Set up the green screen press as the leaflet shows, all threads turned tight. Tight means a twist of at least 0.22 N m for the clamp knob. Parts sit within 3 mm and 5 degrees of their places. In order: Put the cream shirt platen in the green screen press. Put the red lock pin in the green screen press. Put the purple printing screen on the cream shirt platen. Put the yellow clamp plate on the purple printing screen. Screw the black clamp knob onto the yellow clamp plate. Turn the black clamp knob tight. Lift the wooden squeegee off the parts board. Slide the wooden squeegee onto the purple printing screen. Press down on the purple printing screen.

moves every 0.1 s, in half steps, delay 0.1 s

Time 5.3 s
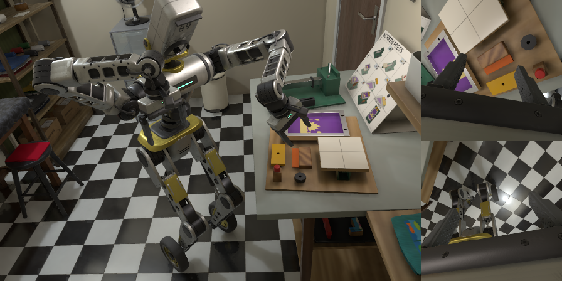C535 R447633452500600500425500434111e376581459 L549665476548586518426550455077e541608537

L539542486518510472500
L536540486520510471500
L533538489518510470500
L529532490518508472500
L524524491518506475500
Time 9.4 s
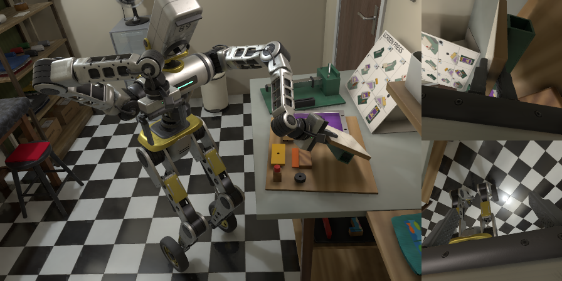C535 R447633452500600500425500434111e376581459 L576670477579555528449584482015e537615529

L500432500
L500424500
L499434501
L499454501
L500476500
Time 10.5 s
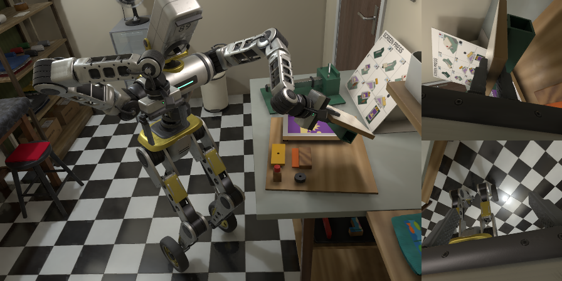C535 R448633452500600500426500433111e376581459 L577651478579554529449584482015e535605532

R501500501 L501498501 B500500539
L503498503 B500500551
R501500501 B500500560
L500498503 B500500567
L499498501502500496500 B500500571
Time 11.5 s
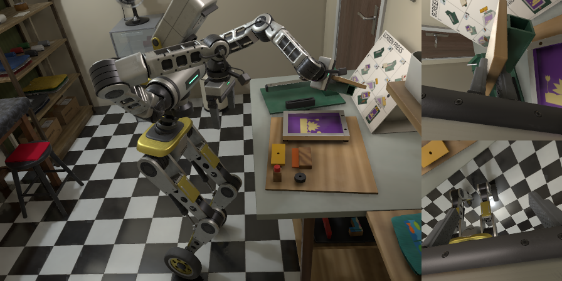C535 R491633468500600500463500407111e421581443 L595651549559553561463585462015e534605577

B500500542
B500500530
L499496496 B500500516
R497500497 L499496493 B498500509
B495500517
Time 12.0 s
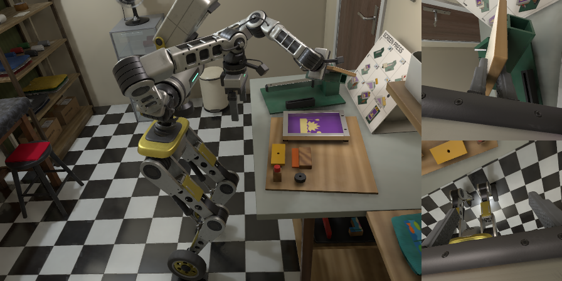C535 R501633476500600500474500403111e437581442 L595651568551553568468585457015e530605590

L497496503 B490500534
R500498503 B486500549
B484499554
R499500501 B485499550
B489500537
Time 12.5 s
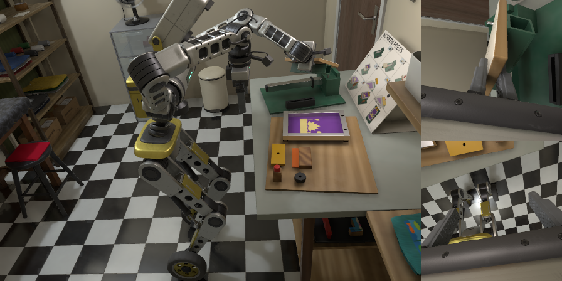C535 R505633488500600500490500401111e447581444 L584651594540553575475585453015e518605604

B495500518
hold
L502498493
hold
R497498500
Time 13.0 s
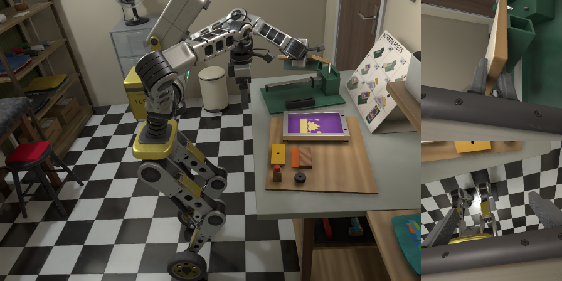C535 R507633492500600500495500400111e451581446 L580651601536553577478585452015e511605610

hold
hold
L499470499
L497440497
L496412493499500501500
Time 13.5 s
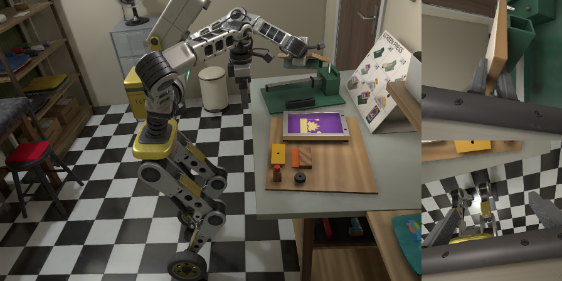C535 R507633492500600500495500400111e451581446 L580647601536553577478585452015e511604610

L492406486494500503500
L482432465486500505500
L468472445476500509500
L459510435470498511500e492486488
L452538433470494514500e495494488
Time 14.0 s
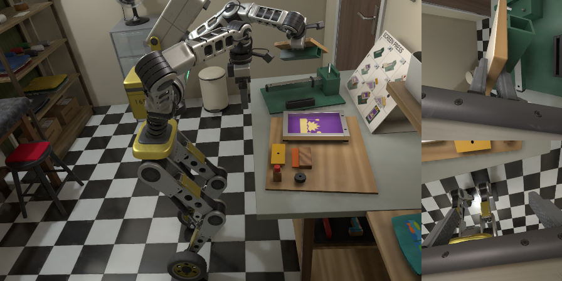C535 R506633492500600500495500400111e451581446 L574632592532567567473574438015e507596608

L448554431470492514500
L443558432470492514500
L439554437470490517500
L433550439471486519500
L432548440474484519500
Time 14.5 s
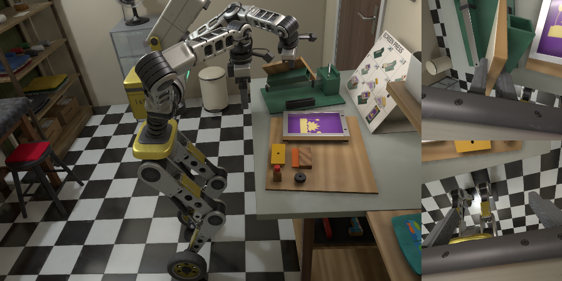C535 R506633492500600500495500400111e451581446 L559647573515589544470546417015e508598608

L432544443475482520500
L433538450476480522500
L433532456478478520500
L434526458481476520500e505516514
L435524459482474522500e505518514
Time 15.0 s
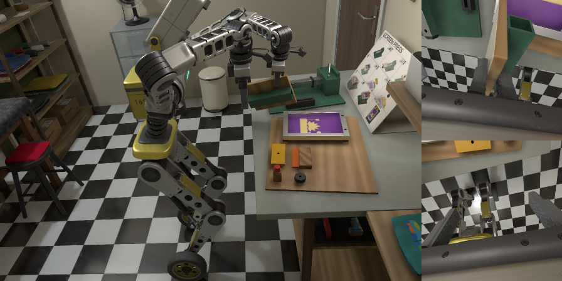C535 R506633492500600500495500400111e451581446 L540658559491597522481520404015e511604610

L441518465483474523500e505520517
L446512474486474523500e505520517
L447506478489472524500e503520521
L449506477489472524500e503518521
L453504478489472524500e503518521
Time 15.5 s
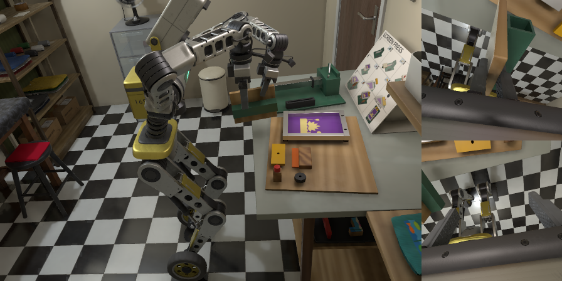C535 R506633492500600500495500400111e451581446 L524662551467594503505504400015e513610615

L457502480490472525500e502522526
L463498483493472525500e503530524
L468496486493472525500e502528526
L471496486493472525500e499522528
L471494486492470524500e499520528
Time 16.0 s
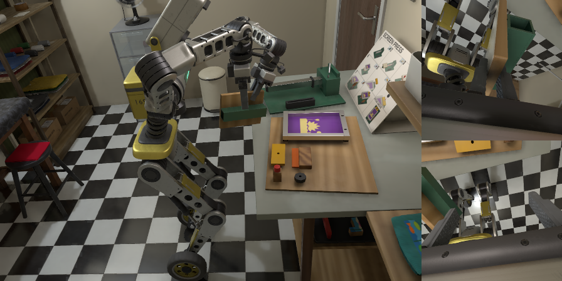C535 R506633491500600500495500400111e451581446 L513663546449584483532501405015e514616621

L471494486492470524500e497522532
L475494488493472525500e496522531
L482492489492474527500e494522532
L490490493492472527500e494526532
L493490493492472527500e491522535
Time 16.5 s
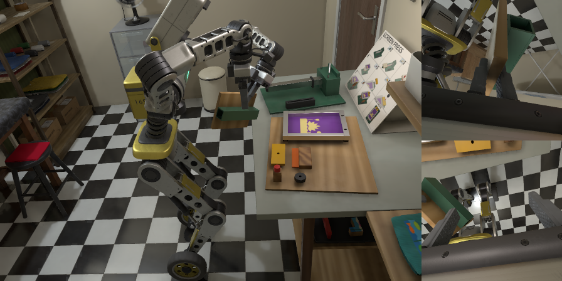C535 R506633491500600500495500400111e451581446 L507662542439570462557505418015e513622629

L493492493490472525500e492524532
L493492493492472524500e490526534
L497490494493472525500e489524532
L499490499492472527500e486522535
L501492501490472525500e481526542
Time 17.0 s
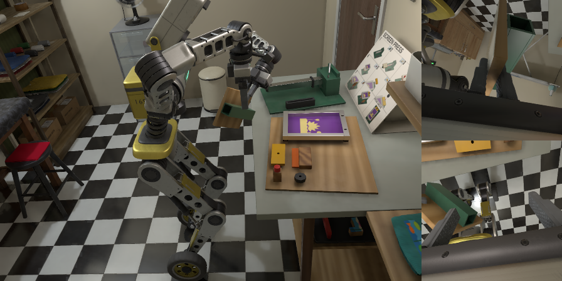C535 R506633491500600500495500400111e451581446 L506660540439552441575515436015e511628638

L505494506489474524500e481528542
L509494510486474526500e479528539
L512496513487474528500
L512496513489474526500
L511494512488474525500
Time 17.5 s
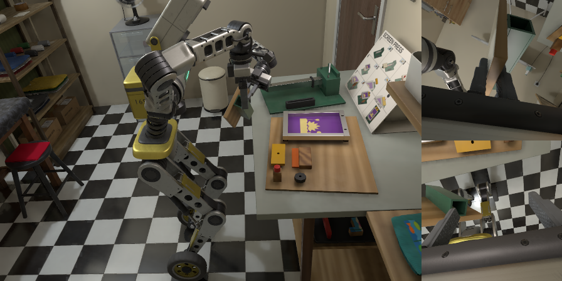C535 R506633492500600500495500400111e451581446 L508659542447532421584530455015e505635649

L512496516489474526500
L513500526489474526500
L513502535488474525500
L512504540486474526500
L512506540487474528500
